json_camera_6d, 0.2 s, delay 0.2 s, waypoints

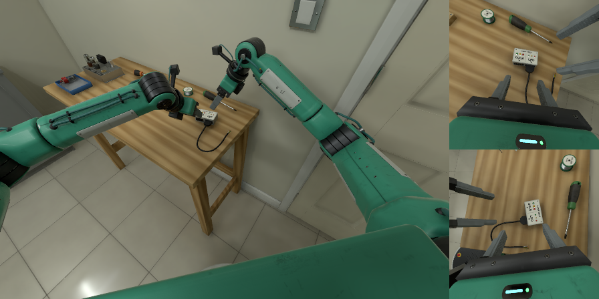R -26 -188 674, -48 43 76, 33 -72 62, 79. L -123 -136 657, 23 6 97, 94 26 -23, 58. Camera 530, 0 -65 -76
{"right": {"position": [-0.026, -0.188, 0.674], "rotation": [-0.812, -0.546, -0.204, 0.326, -0.716, 0.617], "gripper": 0.079}, "left": {"position": [-0.123, -0.136, 0.657], "rotation": [0.268, -0.964, -0.007, 0.936, 0.262, -0.234], "gripper": 0.058}}

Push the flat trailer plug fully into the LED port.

{"done": true}
